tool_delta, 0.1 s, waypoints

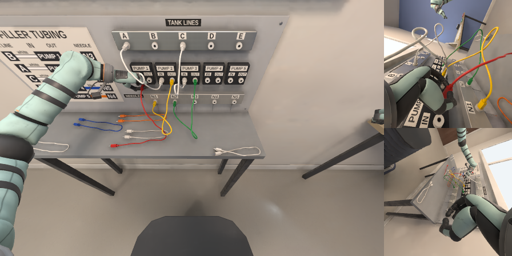R 443 221 203, 12 88 45, -97 0 26, 0, tips 15 30 91, 16 48 92, 5 36 62. L -201 303 470, 31 84 44, -94 34 1, 3, tips 14 -28 90, 16 -49 92, 5 -37 53. Base. Head 0 43. Camera 1373, 0 76 65, 100 0 0

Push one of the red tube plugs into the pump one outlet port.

R502499499501500500501t500500500i500500500m500500499 L493485509499499499497t503488495i502513492m500500499 B500499500 E500499
